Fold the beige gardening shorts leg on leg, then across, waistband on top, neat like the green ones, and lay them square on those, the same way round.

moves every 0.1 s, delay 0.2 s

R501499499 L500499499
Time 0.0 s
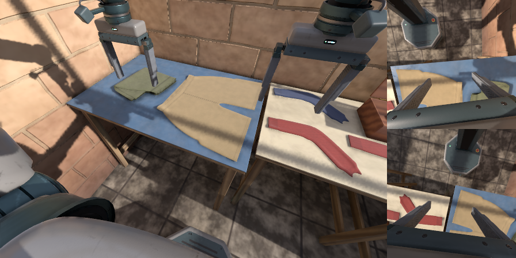C549 R561563333500600500406500535128e628500280 L450569371500600500406500535128e382486321 E521549

hold
R500499498 L499498498
L497498498
L494497498501500500500
L491496499
L488496499501500499500
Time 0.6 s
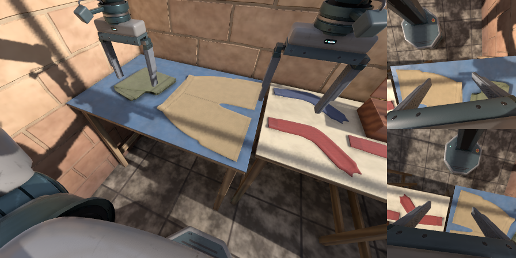C549 R561563333500600500406500535128e628500280 L449569371500600500406500535128e382486321 E521549

L485496499501499499500
L482496498501499499500e486505490
L479495498501499499500e485505488
L477495497501500499500e483507487
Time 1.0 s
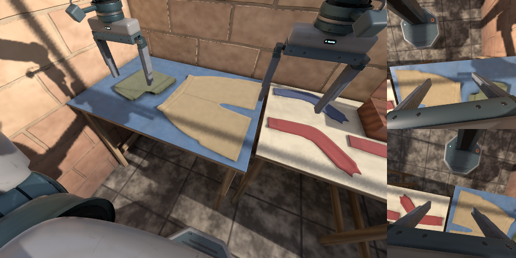C549 R561563333500600500406500535128e628500280 L445568371501600501406501535128e378488319 E521549

L476496496501500499500e481511487
L474497495501500498500e479513486
L474498495501500498500e478515485
L473500494501501498500e477518484
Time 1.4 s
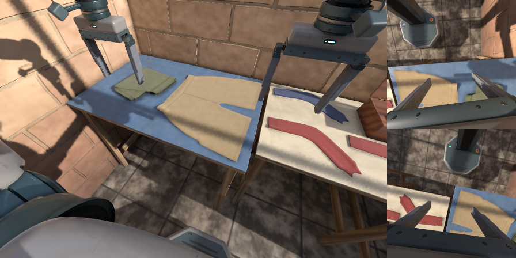C549 R561563333500600500406500535128e628500280 L438567371503600502406502534128e372491314 E521549

L473501493501501498500e477521484
L474503492501502497500e476524484
L475505491501502497500e476527485
L477508491501503496500e477530486
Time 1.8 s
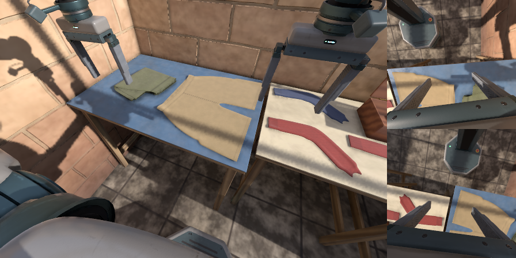C549 R561563333500600500406500535128e628500280 L428567370506600503406505535128e363497308 E521549

R501500499 L479510490500504496500e478533487
L482512490500505495500e480536489
L486514490500506495500e483537492
L490516491500507495500
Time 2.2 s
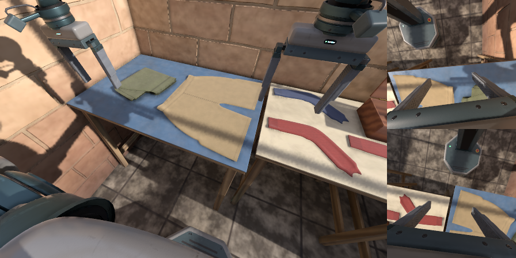C549 R561563333500600500406500535128e628500281 L420570367511599504408509538128e354508302 E521549

L494518492500508495500
L499519493500510495500
L504520493500511495500e493545504
L509519494501512495500e497545508
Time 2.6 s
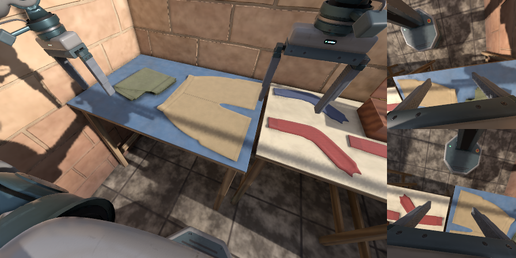C549 R561563333500600500406500535128e628500281 L416575364518598503412515545128e348524300 E521549

L515519495502514494500e501545513
L519518497502515495500e504548516
L524517498502517495500e509548522
L529515499503518495500e515547527
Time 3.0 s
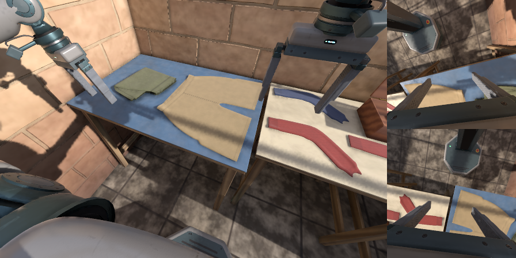C549 R561563333500600500406500535128e628500280 L419582363525597501421520558128e346540302 E521549

L534512500504519496500e519546531
L539508502505520496500e525543536
L542505503505521497500e529537539
L545503504505521497500e532529540
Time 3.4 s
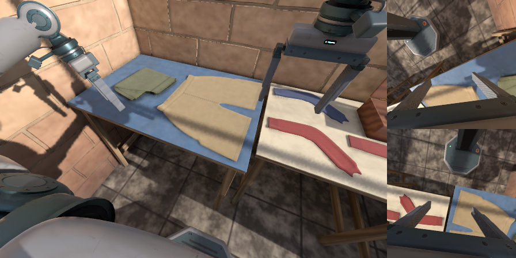C549 R561563333500600500406500535128e628500280 L428588363531595498436522573128e350555309 E521549

L547503505505521497500e533522539
L549502507504521496500e535515539
L549502507503521496500e536510538
L549501507502520497500e534503536
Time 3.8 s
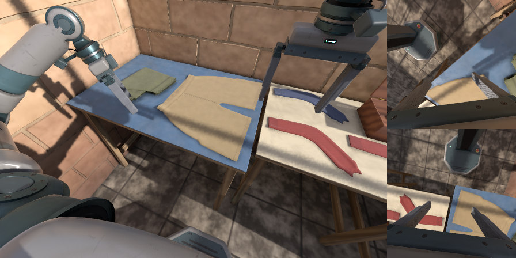C549 R561563333500600500406500535128e628500280 L442590365534594495457520588128e360565322 E521549

L549500506502520497500e536496536
L548498506502520498500e535493534
L547496505503520499500e536489533
L545495504504519500500e536485531
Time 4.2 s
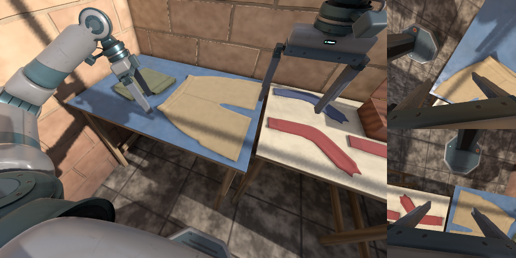C549 R561563333500600500406500535128e628500280 L459591368535593489480519596128e372567335 E521549

L543494504505518501500e536483529
L540494503505517502500e536480527
L537493503505517502500e536477525
L534492503505516503500e533473522
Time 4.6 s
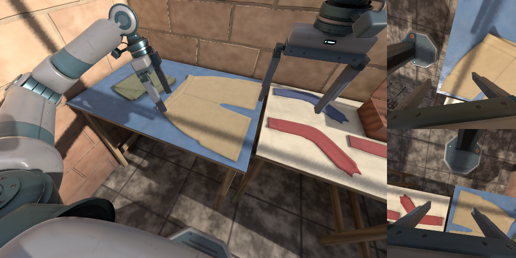C549 R561563333500600500406500535128e628500280 L474590370532593484504515599128e384563346 E521549

L531492503506515504500e533471520
Re499503502 L529492502506515504500e532471517
Re500503502 L526491503506514505500e531471515
Re500502502 L523491503506513505500e529470513
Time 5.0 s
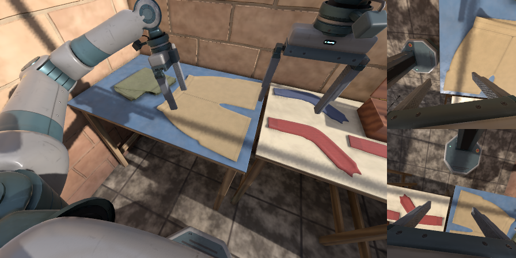C549 R561563333500600500406500535128e628500280 L486588371525595484523510597128e395554354 E521549

L520491504506511505500e526471510
L517491504506510505500e525471508
L515491504506510505500e523470506
L513491505506509506500e523472505
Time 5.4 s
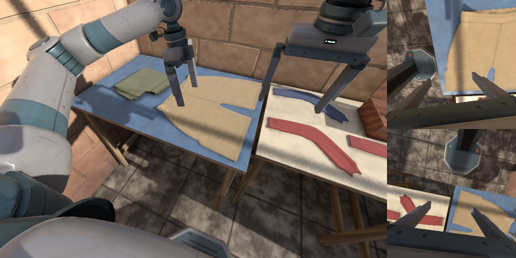C549 R561563333500600500406500535128e628500280 L494585373517598487537506593128e405544358 E521549

L511491505506508506500e522474504
L509492505506507505500e520478503
L507492504505506504500e515479501
L506493504504505504500e514479500
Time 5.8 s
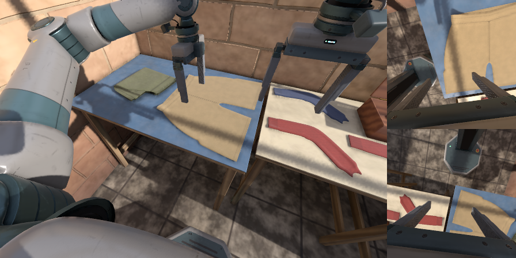C549 R561563333500600500406500535128e628500280 L499582375509599492547503588128e412533360 E521549

L504492504504505504500e513482500
L504493503504504504500e512485500
L503494503503503503500e510488500
L502495502502502502500e508491500
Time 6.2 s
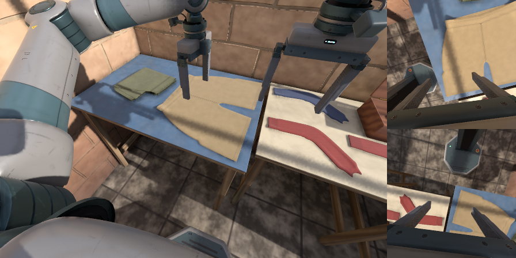C549 R561563333500600500406500535128e628500280 L501580377504600496553501585128e417526360 E521549

L501496501502502502500e506494500
Le505496500
hold
hold
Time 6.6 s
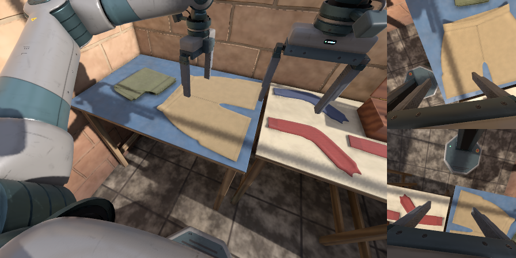C549 R561563333500600500406500535128e628500280 L502579378501600499556500583128e419522360 E521549

L500499499
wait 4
L500499498
L500498498
hold
hold
hold
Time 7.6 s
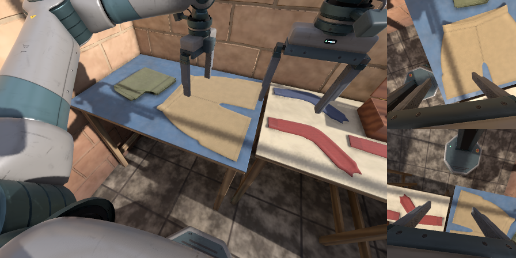C549 R561563333500600500406500535128e628500280 L502578378500600500556500583128e420521360 E521549

hold
B503503501
B508509503
B515516504
B522524506
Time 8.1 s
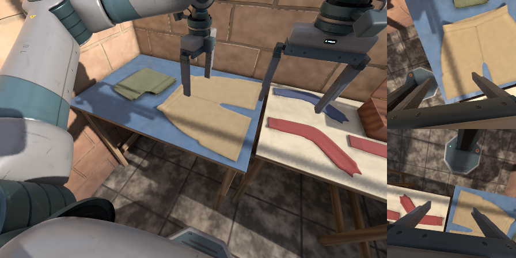C549 R561562333500600500406500535128e627500281 L502578378500600500556500583128e420521360 E521549

B528531509
B533536510
B537541511
L499499498 B540545513
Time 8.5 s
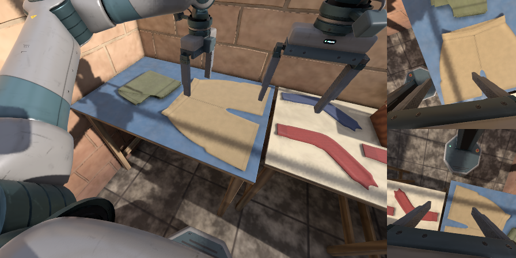C549 R561563333500600500406500535128e627500281 L502578378500600500556500583128e419522361 E521549

B543548514
B544549514
B544550514
B544549514
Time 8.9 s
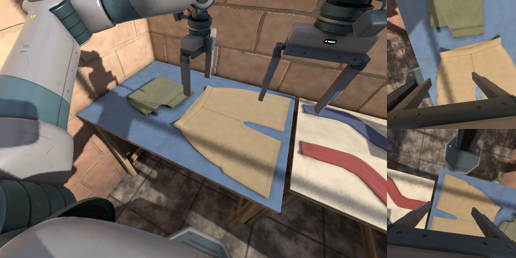C549 R561563333500600500406500535128e628500281 L502578378500600500556500583128e420521360 E521549

B543547513
B540543512
B535539511
B531534510
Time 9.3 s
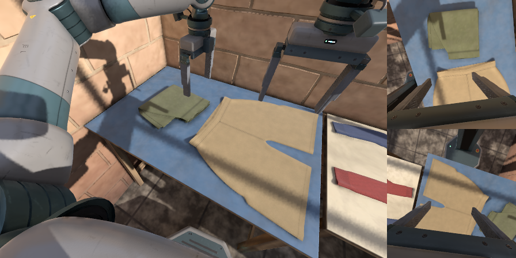C549 R561563333500600500406500535128e626500284 L502578378500600500556500583128e418521362 E521549

B526528508
B519522506
B513515504
hold
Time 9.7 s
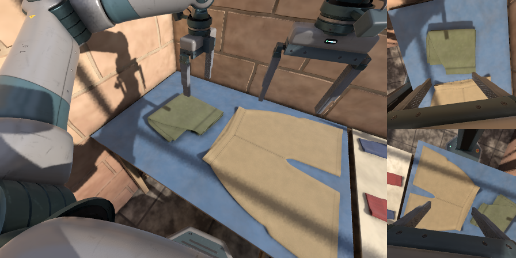C549 R561562332500600500406500535128e628500279 L502578377500600500556500583128e420521359 E521549

hold
hold
hold
hold
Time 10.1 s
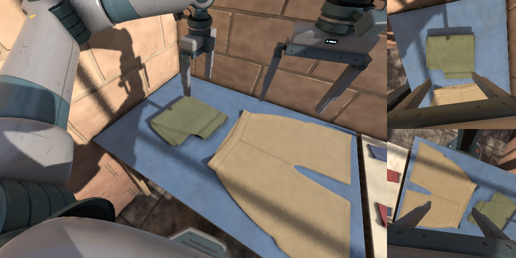C549 R561563332500600500406500535128e628500279 L502578377500600500556500583128e420521359 E521549

hold
hold
hold
hold
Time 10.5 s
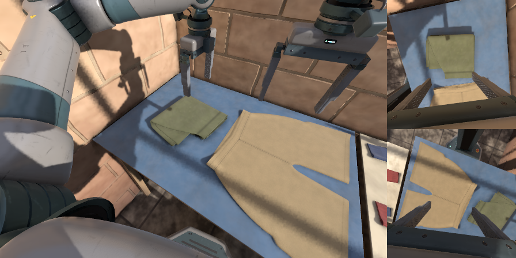C549 R561563333500600500406500535128e628500280 L502578378500600500556500583128e420521360 E521549

hold
hold
hold
E488500
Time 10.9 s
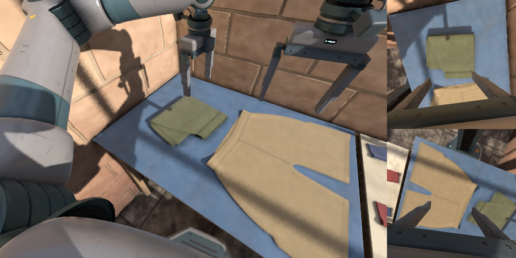C549 R561563333500600500406500535128e628500280 L502578378500600500556500583128e420521360 E521549

E462501
E428502
E399504
E385504
E390504
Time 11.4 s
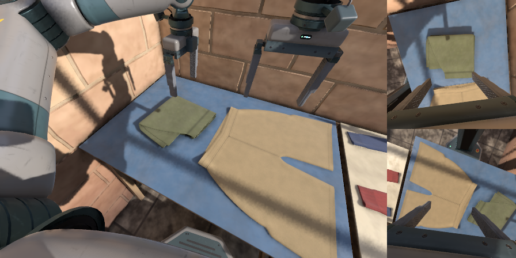C549 R547563340500600500403500522128e620500297 L483578377500600500545500589128e403521348 E513549

E413503
E447502
hold
hold
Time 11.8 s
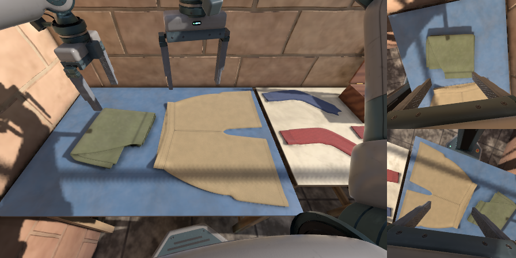C550 R494562351500600500403500476128e578500346 L420578355500600500499500600128e362521293 E486550

hold
hold
hold
hold
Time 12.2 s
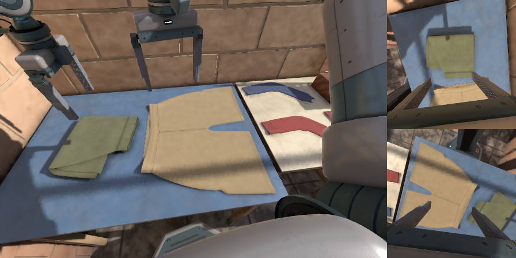C550 R484562350500600500405500468128e568500353 L409578347500600500491500600128e357521281 E481550

R504500502500502500500 L502499501
R507501507500505500493 L504500504500500500493
R511502512500509500500 L507501508
R514502517500512500493 L509502512500500500493
R518503521500515500500 L511502515
R522505526500518500493 L512503518500500500493
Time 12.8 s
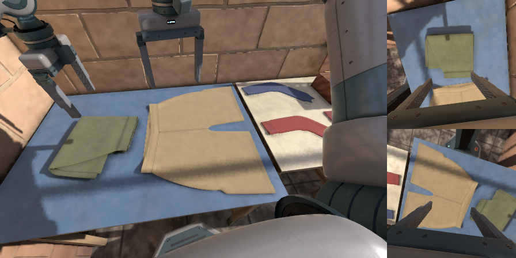C550 R486563353500600500403500474113e570500353 L410578349500600500490500600113e359521282 E481550

R526506530501520500500 L514504520
R528507534501520500493e522508498 L516505523501499500493
R530509537500520500500e522508498 L517506525
R531510539500520500493 L517508526501499500493
